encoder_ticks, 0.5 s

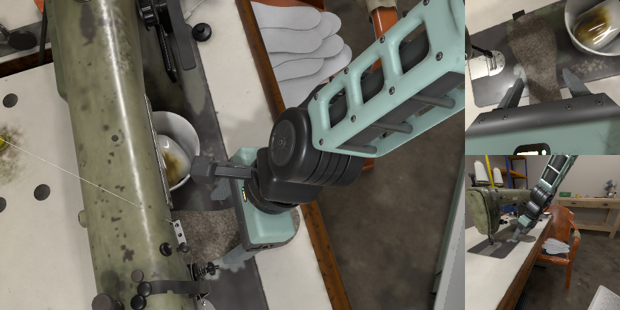R joints -57 58 -16 94 120 4 82, 699 336 781, 45 30 -84, 52 -85 -3, 78. Torso joints 643. Camera 544 454 1455, 25 -29 -92, -93 -34 -14
1396,2705,1860,3113,3415,2097,2986,78,643

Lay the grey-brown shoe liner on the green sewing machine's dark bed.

1357,2595,1834,3229,3414,2101,2981,78,643
